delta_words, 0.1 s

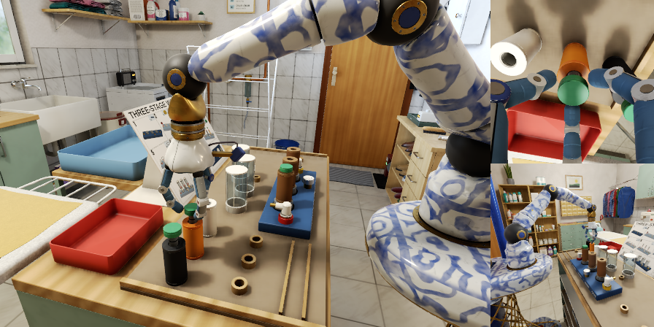R -99 297 501, 0 100 3, -49 2 -87, 37, tips 0 -27 146, 24 13 146, -22 13 146. Base. Camera 422, 1 37 93, 100 -2 0

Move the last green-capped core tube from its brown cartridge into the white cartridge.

R right 0 open 10t500496500i503502500m495503500 B500500500
